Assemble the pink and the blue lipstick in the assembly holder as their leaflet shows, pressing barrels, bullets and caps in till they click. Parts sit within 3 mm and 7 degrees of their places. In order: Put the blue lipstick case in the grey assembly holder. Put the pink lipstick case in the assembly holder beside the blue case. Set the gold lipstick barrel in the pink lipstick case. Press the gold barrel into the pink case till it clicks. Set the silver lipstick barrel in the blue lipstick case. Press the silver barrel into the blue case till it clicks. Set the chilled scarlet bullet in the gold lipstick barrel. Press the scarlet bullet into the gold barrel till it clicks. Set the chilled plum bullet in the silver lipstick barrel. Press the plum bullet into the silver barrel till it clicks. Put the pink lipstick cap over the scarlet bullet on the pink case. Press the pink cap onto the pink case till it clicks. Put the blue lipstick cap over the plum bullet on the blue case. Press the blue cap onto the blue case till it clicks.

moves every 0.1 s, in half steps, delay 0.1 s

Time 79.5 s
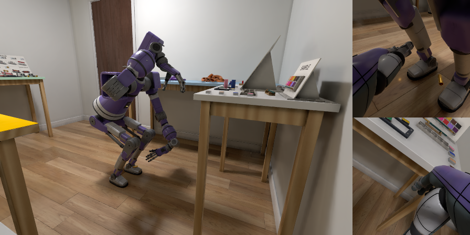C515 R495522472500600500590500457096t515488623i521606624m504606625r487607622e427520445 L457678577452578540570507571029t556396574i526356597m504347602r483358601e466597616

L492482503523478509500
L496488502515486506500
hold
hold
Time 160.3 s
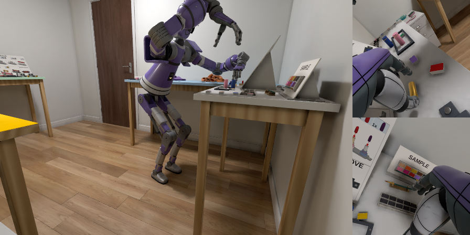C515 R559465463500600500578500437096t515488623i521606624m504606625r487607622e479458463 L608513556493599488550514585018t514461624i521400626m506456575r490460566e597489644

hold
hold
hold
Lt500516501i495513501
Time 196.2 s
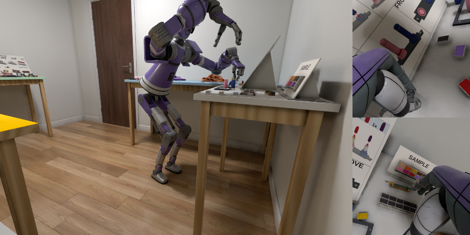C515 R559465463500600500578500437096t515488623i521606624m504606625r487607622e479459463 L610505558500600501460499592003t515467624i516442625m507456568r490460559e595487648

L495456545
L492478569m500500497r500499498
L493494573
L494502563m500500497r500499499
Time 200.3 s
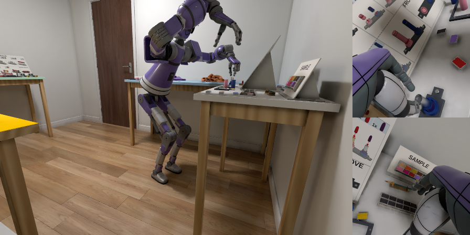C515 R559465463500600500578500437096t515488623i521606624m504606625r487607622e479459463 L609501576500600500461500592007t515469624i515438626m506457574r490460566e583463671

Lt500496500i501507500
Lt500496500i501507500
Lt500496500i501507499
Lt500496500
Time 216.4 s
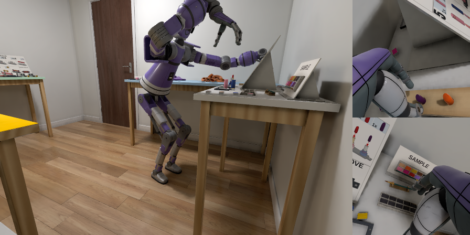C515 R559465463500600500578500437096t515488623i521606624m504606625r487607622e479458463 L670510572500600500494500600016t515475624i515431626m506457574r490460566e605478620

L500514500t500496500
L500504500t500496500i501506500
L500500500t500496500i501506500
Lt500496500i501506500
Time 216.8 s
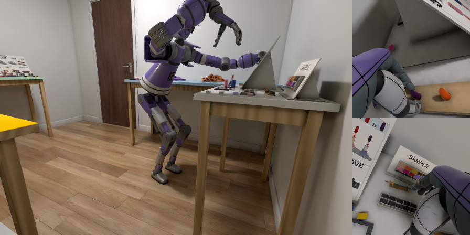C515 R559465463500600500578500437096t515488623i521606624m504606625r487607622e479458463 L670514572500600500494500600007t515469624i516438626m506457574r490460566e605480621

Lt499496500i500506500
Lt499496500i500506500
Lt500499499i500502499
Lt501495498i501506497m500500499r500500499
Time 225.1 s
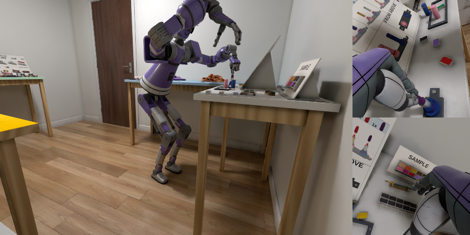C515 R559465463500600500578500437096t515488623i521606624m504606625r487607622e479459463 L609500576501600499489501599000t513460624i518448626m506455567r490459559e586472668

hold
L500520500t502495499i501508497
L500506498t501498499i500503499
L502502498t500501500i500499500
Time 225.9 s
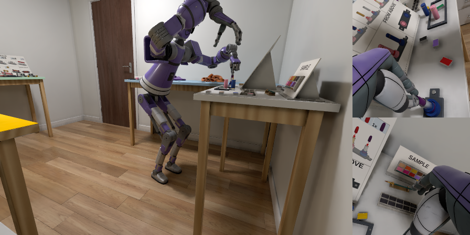C515 R559465463500600500578500437096t515488623i521606624m504606625r487607622e479459463 L609499575500600501489499599000t513462624i518448626m506455567r490459559e587474666

L499468508t501512500i498486500m500501504r500501504
L499474506t502515500i498484499m500501505r500501505
Lt501513500i498486499m500500502r500501504
Lt501506500m500500502r500500503
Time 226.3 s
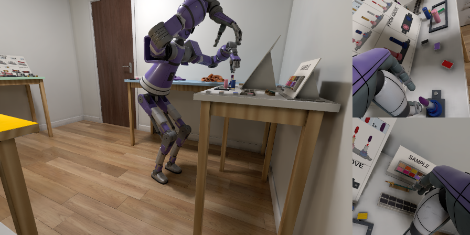C515 R559465463500600500578500437096t515488623i521606624m504606625r487607622e479459463 L609494577500600500489500599019t515477624i516431625m506456571r490460564e587473666

Lm500500502
L500498498
L497488488t500505500i500495500m500500502
L489478475500498500500
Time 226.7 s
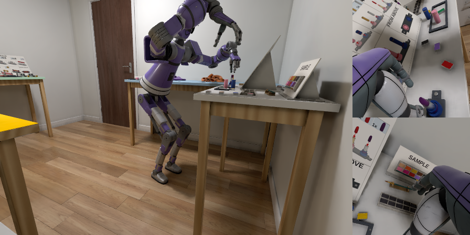C515 R559465463500600500578500437096t515488623i521606624m504606625r487607622e479459463 L609494576500600500489500599023t515479624i515427625m506456573r490460566e587473666

L480478454
L474482435500496500500
L466488422
L461492412500496500500
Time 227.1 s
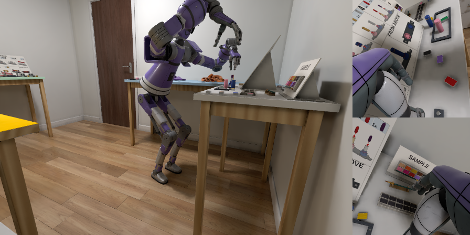C515 R559465463500600500578500437096t515488623i521606624m504606625r487607622e479459463 L603489563500600501487499599029t515484624i515422625m506456574r490460566e597482648

L460496406
L460498404498496500500
L460500406498496500500
L458500406500496500500
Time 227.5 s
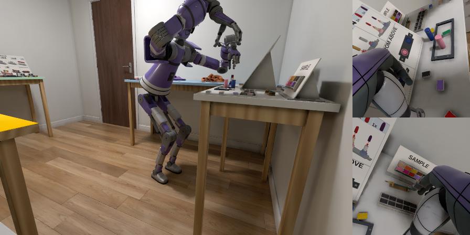C515 R559465463500600500578500437096t515488623i521606624m504606625r487607622e479459463 L595489545500600500484500599029t515484624i515422625m506456574r490460566e602485630

L458500406500496500500
L461500408498496498500
L461502408498496498500
L460506406498496500500
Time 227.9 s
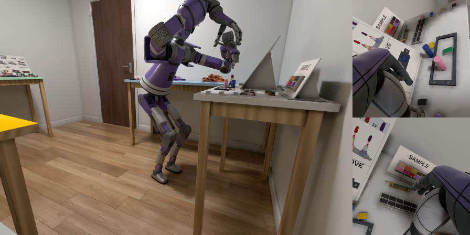C515 R559465463500600500578500437096t515488623i521606624m504606625r487607622e479459463 L586489524500600501481499598029t515484624i515422625m506456574r490460566e603485607

L461512408
L463520414498496500500
L467534426
L477544444500498500500
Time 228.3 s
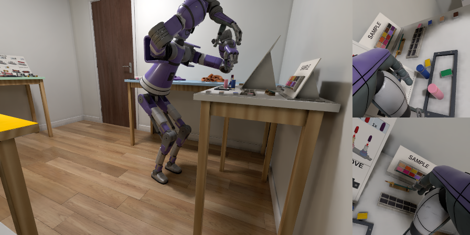C515 R559465463500600500578500437096t515488623i521606624m504606625r487607622e479459463 L577492504500600500478500598029t515484624i515422625m506456574r490460566e599484587

L486546465500498500500
L494542483498498500500
L497526494
hold
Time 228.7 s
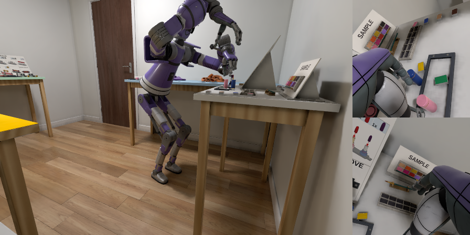C515 R559465463500600500578500437096t515488623i521606624m504606625r487607622e479459463 L574502498500600500477500597029t515484624i515422625m506456574r490460566e595489582

hold
L500500500
L500504500t500496500i500502500
L500522502500498500500t500494500i500505500
L500538502t500494500
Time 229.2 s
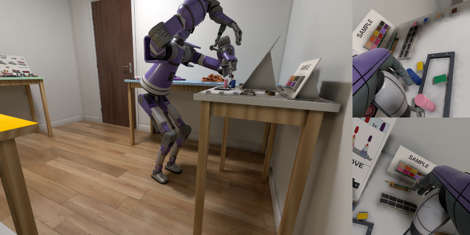C515 R559465463500600500578500437096t515488623i521606624m504606625r487607622e479459463 L574504498500600500477500597025t515481624i515424625m506456574r490460566e595490583

L500540502t500495500i500504500
L500532500t500496500i500504500
L500518500t500496500i500504500
Lt500496500i500504500
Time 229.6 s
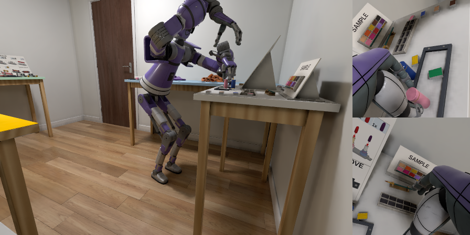C515 R559465463500600500578500437096t515488623i521606624m504606625r487607622e479459463 L574511498500600500476500597017t515475624i515429625m506456574r490460566e594494585

Lt500496500i500504500
Lt500496500i500504500
Lt500496500i500504500
Lt500496500i500504500
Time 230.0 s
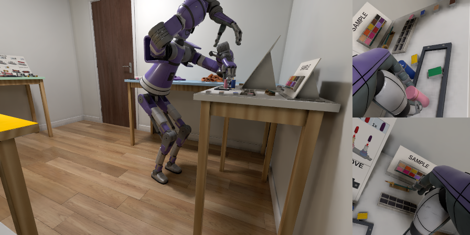C515 R559465463500600500578500437096t515488623i521606624m504606625r487607622e479459463 L574511498500600500476500597010t515470624i516434625m506456574r490460566e594494585

Lt500496500i500504500
Lt500499499i500501499
Lt500495498i500505498m500500499r500500499
L500496500t501490497i501509497m500500497r500500497
L500480500500496498500t501489497i501510497e505482495
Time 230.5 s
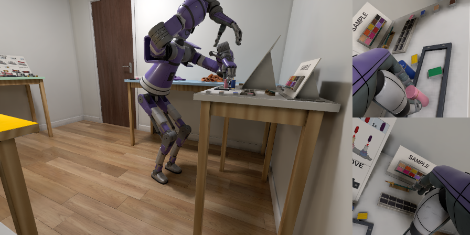C515 R559465463500600500578500437096t515488623i521606624m504606625r487607622e479459463 L574511498500600500476500597008t515469624i515436625m506456573r490460565e594494585

L500460502500492498500m500500497r500500497
L503442510500488500500m500500497r500500497
L508428517500484502500m500500497
L517420536500480500500t500494499i501506499m500500497r500499497
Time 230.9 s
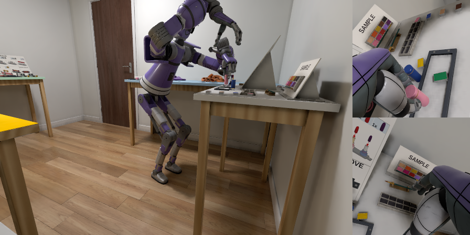C515 R559465463500600500578500437096t515488623i521606624m504606625r487607622e479459463 L575500499500600500469500595007t515468624i515436625m506456569r490459561e596487583

L523424554502480500500t500497499i501503499m500500497e525446521
L531440573502478500500t500496499i501504499m500500497r500499498e539434558
L537458586500478500500t500494499i500506499r500499499e543430585
L542478594500478500500t500494498i500506499r500499499e534448599
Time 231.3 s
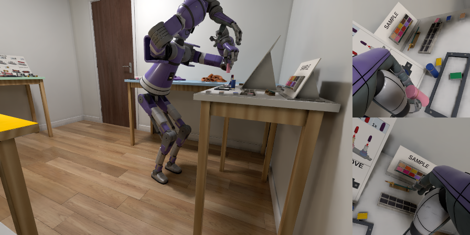C515 R559465463500600500578500437096t515488623i521606624m504606625r487607622e479459463 L580486512500600500454500589008t515469624i516436625m506456566r490458558e603474594

L542490596502478502500t501493498i501508498m500499499r500499499e522474596
L540496594502478502500t501492498i502509498m500499499r500499498e514478601
L542500596500478500500t501491497i502510497m500499498e505480604
L542500596500480500500t500490497e497490603
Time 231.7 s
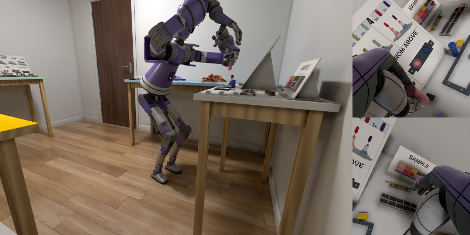C515 R559465463500600500578500437096t515488623i521606624m504606625r487607622e479459463 L589484531500600500442500581007t515468624i515436625m507455564r490457557e606469610

L542500596502480502500i501510497
L542502596502486500500t501491498i501508498
L542500598t501493498i501507498
L542500598t500496499i500504499m500500501
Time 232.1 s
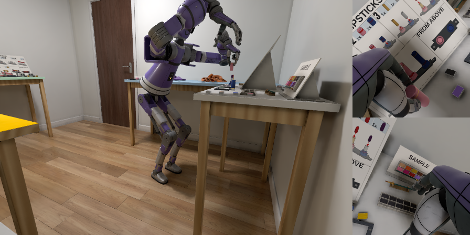C515 R559465463500600500578500437096t515488623i521606624m504606625r487607622e479459463 L599484554500600500431501572007t515468624i516436625m507455563r490457556e602468640

L542500598t500496499m500501502r500501502
L542502596t500495499i500505499
L542502594t501493499i501507499
L537502588t501492498r500500499
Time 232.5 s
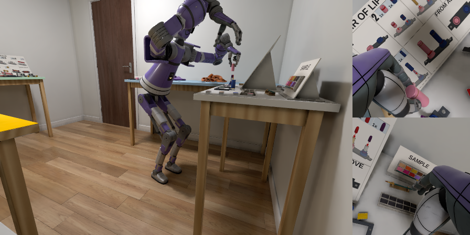C515 R559465463500600500578500437096t515488623i521606624m504606625r487607622e479459463 L608484575500600500431500572007t515468624i515436625m507456564r490458558e588463666

L532504577t501491497i502509497m500499499
L527510559t501491497i502511497
L519514542t501490497m500499499r500499499
L511508523t500492498i501509498m500500499
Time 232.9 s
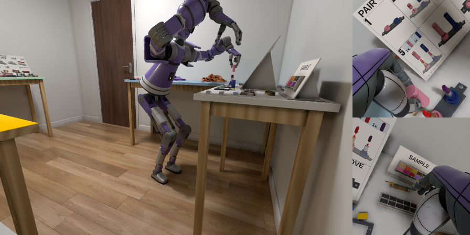C515 R559465463500600500578500437096t515488623i521606624m504606625r487607622e479459463 L615485590500600500431500573007t515468624i516436625m507455564r490458557e574455678

Lt500495499i500505499
Lt500497499i500504499m500501501r500501501
L500500500t500496499m500501503r500501502
L500502502r500501502
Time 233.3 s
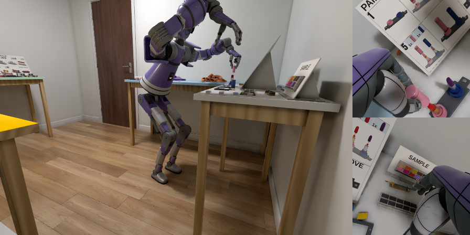C515 R559465463500600500578500437096t515488623i521606624m504606625r487607622e479458463 L616486592500600500431500572008t515468624i515436625m507455563r490457556e573455679

L500508504496500499500m500500502r500501502
L499516504492500497500
L499522504
L498526502
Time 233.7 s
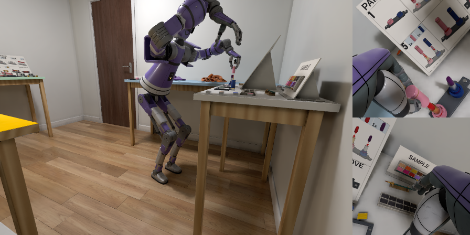C515 R559465463500600500578500437096t515488623i521606624m504606625r487607622e479458463 L616488593501600497431503572007t515469624i515436625m507456566r490458559e570453680

L500528500
L500524500
L500514500
hold
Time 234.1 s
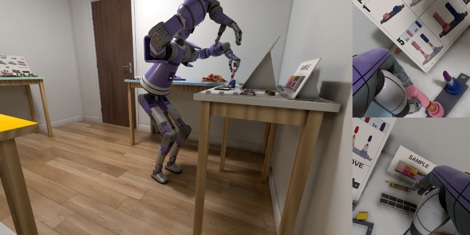C515 R559465463500600500578500437096t515488623i521606624m504606625r487607622e479458463 L616494593502600496431504572007t515469624i515436625m507456566r490459559e569452681

hold
L500500500
hold
L500504500
L500508500498500500500
L500512500
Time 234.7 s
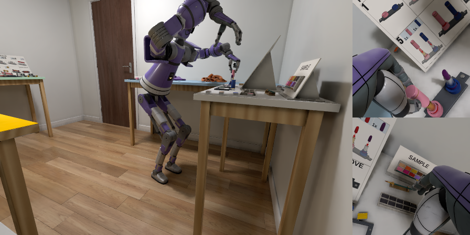C515 R559465463500600500578500437096t515488623i521606624m504606625r487607622e479458463 L616495593502600496431504572007t515469624i515436625m507456566r490459559e568452681

L500516500
L500520500
L500524500
L500526500
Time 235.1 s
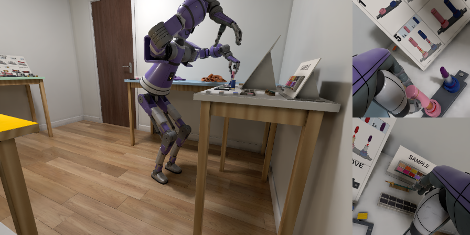C515 R559465463500600500578500437096t515488623i521606624m504606625r487607622e479458463 L616498593501600495431504572007t515469624i515436625m507456566r490459559e568452682

L500524500
L500514500
L500506500
hold
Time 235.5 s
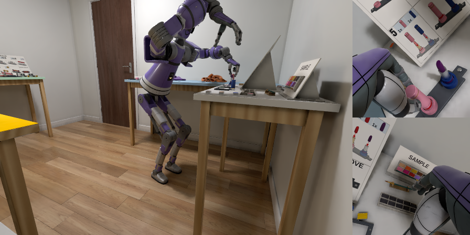C515 R559465463500600500578500437096t515488623i521606624m504606625r487607622e479458463 L616503593501600495431504572007t515468624i515436625m507456566r490459559e568452682

hold
L500500500t500498499i500502499
L500498500t500501500i500501500
Li500499500
Lt500502500i500498500
Lt500502500i500498500
Lt500503500i500497500
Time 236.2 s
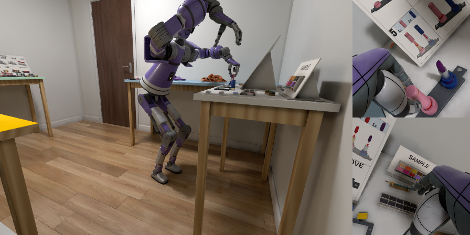C515 R559465463500600500578500437096t515488623i521606624m504606625r487607622e479458463 L616502593501600495431504572010t515470624i515434625m507456566r490459559e568452682

Lt500506500i500495500m500500502r500501503
L500494500t500506500m500499504r500501505
L502470498504500501500m500500506r500501505
L498450500508500503500m500501505
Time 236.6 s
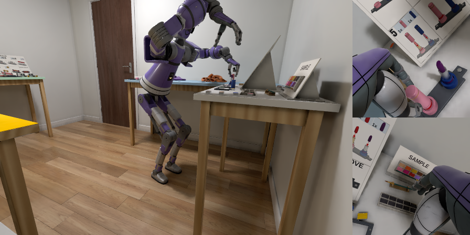C515 R559465463500600500578500437096t515488623i521606624m504606625r487607622e479458463 L616502593501600495431504572018t515476624i515429625m507456568r490460562e568452682

L482464514506500503500m500501504r500500502e493504505
L469486528e466492516
L477502523e467486514
L493510509
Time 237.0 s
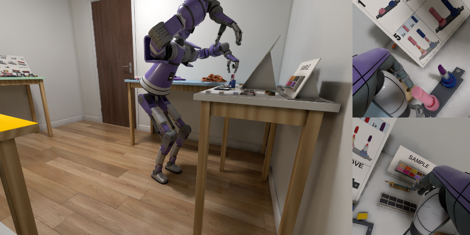C515 R559465463500600500578500437096t515488623i521606624m504606625r487607622e479458463 L612495596500600500431500572020t515477624i515428625m507457574r490460565e566452683

L502512500
L502510498
L498514500
L496522502
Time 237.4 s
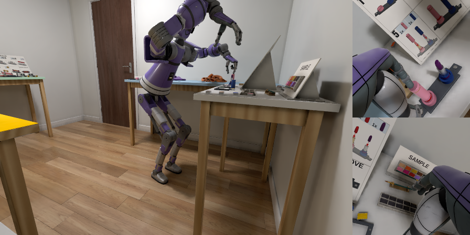C515 R559465463500600500578500437096t515488623i521606624m504606625r487607622e479458463 L612496597500600499431501572019t515477624i515429625m507457574r490460566e564451684

L497530504
L497538506504500503500
hold
L495532505i500496502
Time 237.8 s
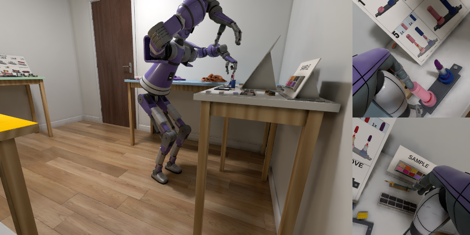C515 R559465463500600500578500437096t515488623i521606624m504606625r487607622e479458463 L611497597503600497431504572018t515477624i515432624m507457574r490460566e563450684

L498516502
L502500500i499495503
L502492498i499496502
L500486500
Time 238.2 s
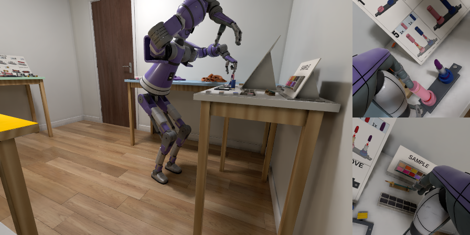C515 R559465463500600500578500437096t515488623i521606624m504606625r487607622e479459463 L611497597501600499431502572020t515477624i515428626m507457574r490460566e563450684

L500488500i500501500
L500494500i500502499
hold
Li500502499
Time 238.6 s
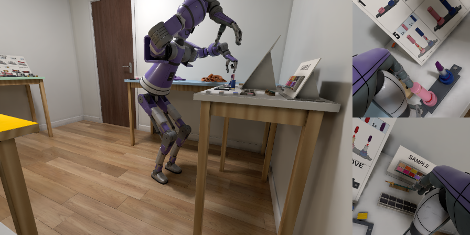C515 R559465463500600500578500437096t515488623i521606624m504606625r487607622e479458463 L611495597500600500431500572020t515478624i515428626m507457574r490460566e565450683

hold
L500498498t500503501i500497500
L497486488500502500500t500507500i500493500
L493476473500506500500
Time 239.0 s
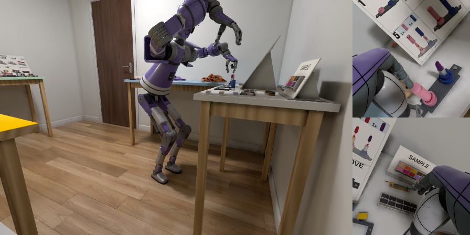C515 R559465463500600500578500437096t515488623i521606624m504606625r487607622e479458463 L611494597500600500431500572021t514478624i515428625m507457574r490460566e565451683

L488476451500510500500
L484482431500512500500
L478490416500514500500
L474494404500516500500
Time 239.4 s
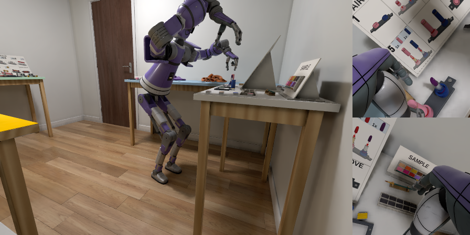C515 R559465463500600500578500437096t515488623i521606624m504606625r487607622e479458463 L608489585500600500437500578030t514484624i515422625m507457574r490460566e580459673

L474498400500516500500
L474498400500516500500e580548394
L471500399500516500500
L472500401500516500500
